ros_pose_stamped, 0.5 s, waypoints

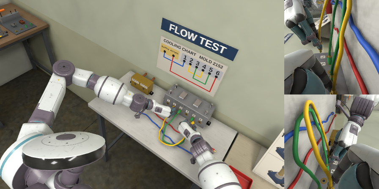R 790 -224 79, 88 4 -48, 1 100 9, 2, tips 21 42 154, 24 73 156, 9 56 78. L 845 -66 48, 87 -13 -48, 5 98 -18, 0, tips 24 -43 153, 24 -73 155, 9 -56 78. Base. Camera 25 -362 1080, 57 37 -74, 60 -80 7
right_pose: {position: {x: 0.7902, y: -0.2243, z: 0.0786}, orientation: {x: 0.026, y: 0.859, z: 0.039, w: 0.511}}
right_gripper: {position: 0.0021}
right_thumb: {thumb_x: 0.0205, thumb_y: 0.0419, thumb_z: 0.1535}
right_index: {index_x: 0.0243, index_y: 0.0726, index_z: 0.1560}
right_middle: {middle_x: 0.0088, middle_y: 0.0561, middle_z: 0.0782}
left_pose: {position: {x: 0.8451, y: -0.0662, z: 0.0477}, orientation: {x: -0.023, y: 0.859, z: -0.089, w: 0.504}}
left_gripper: {position: 0.0003}
left_thumb: {thumb_x: 0.0240, thumb_y: -0.0435, thumb_z: 0.1532}
left_index: {index_x: 0.0241, index_y: -0.0728, index_z: 0.1552}
left_middle: {middle_x: 0.0091, middle_y: -0.0556, middle_z: 0.0782}
base: {forward: 0.0000, left: 0.0000, turn_left: 0.000}

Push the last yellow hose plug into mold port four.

right_pose: {position: {x: 0.7919, y: -0.2246, z: 0.0769}, orientation: {x: 0.027, y: 0.859, z: 0.039, w: 0.510}}
right_gripper: {position: 0.0000}
right_thumb: {thumb_x: 0.0218, thumb_y: 0.0535, thumb_z: 0.1504}
right_index: {index_x: 0.0259, index_y: 0.0613, index_z: 0.1528}
right_middle: {middle_x: 0.0088, middle_y: 0.0561, middle_z: 0.0781}
left_pose: {position: {x: 0.8421, y: -0.0652, z: 0.0469}, orientation: {x: -0.025, y: 0.858, z: -0.088, w: 0.505}}
left_gripper: {position: 0.0000}
left_thumb: {thumb_x: 0.0266, thumb_y: -0.0821, thumb_z: 0.1351}
left_index: {index_x: 0.0318, index_y: -0.0336, index_z: 0.1355}
base: {forward: 0.0005, left: -0.0001, turn_left: 0.000}
